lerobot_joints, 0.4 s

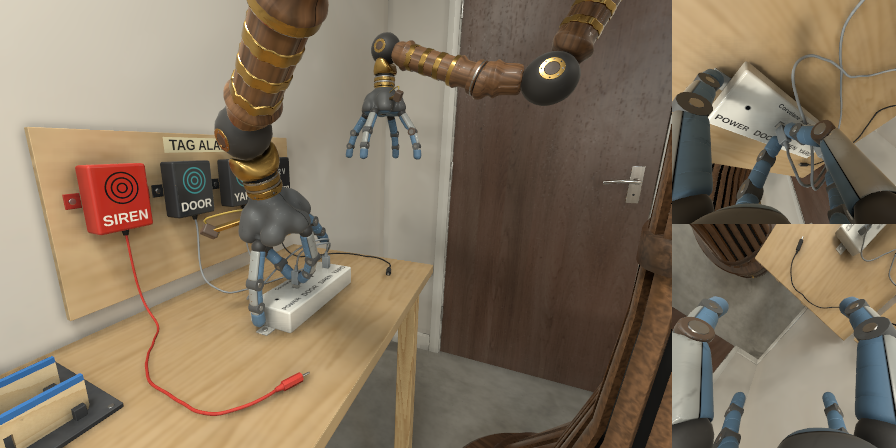R joints -62 23 43 97 -15 -112 -2, 585 43 291, 1 3 -100, 95 30 2, 195, tips 0 -110 179, 109 0 179, 0 109 179, -109 0 179. L joints -77 -53 54 88 72 -51 -163, 424 459 71, 14 -36 -92, 93 36 0, 10, tips 0 14 179, 115 0 177, 0 -16 180, -116 0 177. Torso joints 731. Base. Camera -78 767 302, 75 -62 -23, -64 -77 -1
{"right_j1.pos": -61.9, "right_j2.pos": 22.5, "right_j3.pos": 42.8, "right_j4.pos": 97.5, "right_j5.pos": -15.0, "right_j6.pos": -112.2, "right_j7.pos": -2.4, "right_grip.pos": 100, "right_thumb_x.pos": 0.0, "right_thumb_y.pos": -109.6, "right_thumb_z.pos": 178.9, "right_index_x.pos": 109.4, "right_index_y.pos": 0.0, "right_index_z.pos": 179.0, "right_middle_x.pos": 0.0, "right_middle_y.pos": 109.4, "right_middle_z.pos": 179.0, "right_ring_x.pos": -109.4, "right_ring_y.pos": 0.0, "right_ring_z.pos": 179.0, "left_j1.pos": -77.1, "left_j2.pos": -53.3, "left_j3.pos": 53.6, "left_j4.pos": 88.5, "left_j5.pos": 72.5, "left_j6.pos": -51.0, "left_j7.pos": -163.1, "left_grip.pos": 5, "left_thumb_x.pos": 0.0, "left_thumb_y.pos": 14.4, "left_thumb_z.pos": 179.2, "left_index_x.pos": 115.3, "left_index_y.pos": 0.0, "left_index_z.pos": 177.0, "left_middle_x.pos": 0.3, "left_middle_y.pos": -15.6, "left_middle_z.pos": 179.6, "left_ring_x.pos": -115.9, "left_ring_y.pos": 0.0, "left_ring_z.pos": 177.0, "t1.pos": 731.1, "forward.pos": 0.0, "left.pos": 0.0, "turn_left.pos": 0.0}

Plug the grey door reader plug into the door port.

{"right_j1.pos": -61.8, "right_j2.pos": 22.6, "right_j3.pos": 42.8, "right_j4.pos": 97.4, "right_j5.pos": -15.0, "right_j6.pos": -112.2, "right_j7.pos": -2.4, "right_grip.pos": 100, "right_thumb_x.pos": 0.0, "right_thumb_y.pos": -109.6, "right_thumb_z.pos": 178.9, "right_index_x.pos": 109.4, "right_index_y.pos": 0.0, "right_index_z.pos": 179.0, "right_middle_x.pos": 0.0, "right_middle_y.pos": 109.4, "right_middle_z.pos": 179.0, "right_ring_x.pos": -109.4, "right_ring_y.pos": 0.0, "right_ring_z.pos": 179.0, "left_j1.pos": -77.3, "left_j2.pos": -53.0, "left_j3.pos": 53.5, "left_j4.pos": 87.7, "left_j5.pos": 72.4, "left_j6.pos": -50.9, "left_j7.pos": -163.4, "left_grip.pos": 0, "left_thumb_x.pos": 0.0, "left_thumb_y.pos": -22.5, "left_thumb_z.pos": 149.8, "left_index_x.pos": 118.1, "left_index_y.pos": 0.0, "left_index_z.pos": 176.1, "left_middle_x.pos": 0.4, "left_middle_y.pos": 35.1, "left_middle_z.pos": 132.9, "left_ring_x.pos": -118.2, "left_ring_y.pos": 0.2, "left_ring_z.pos": 176.1, "t1.pos": 731.0, "forward.pos": 0.1, "left.pos": -0.1, "turn_left.pos": 0.0}
